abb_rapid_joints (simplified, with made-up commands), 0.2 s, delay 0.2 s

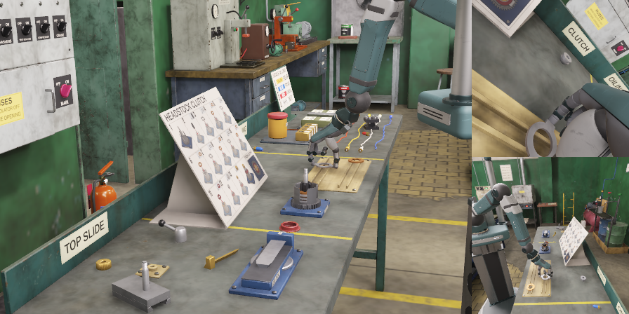R joints -41 54 112 -24 -12, 453 356 20, 9 -8 -99, 63 77 -1, 42, tips 15 7 125, 15 84 125, 7 43 73. Torso joints 778. Base. Camera -1414 890 543, 96 -13 -25, -14 -99 -2
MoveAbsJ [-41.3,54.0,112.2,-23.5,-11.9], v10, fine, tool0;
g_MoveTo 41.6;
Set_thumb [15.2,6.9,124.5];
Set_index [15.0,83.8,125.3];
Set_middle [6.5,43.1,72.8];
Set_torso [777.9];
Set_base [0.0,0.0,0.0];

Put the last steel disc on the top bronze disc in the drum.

MoveAbsJ [-41.7,53.9,113.5,-25.5,-18.1], v40, fine, tool0;
g_MoveTo 26.6;
Set_thumb [15.2,10.1,124.5];
Set_index [15.1,80.0,125.3];
Set_middle [6.5,43.2,68.5];
Set_base [-0.1,0.0,0.0];
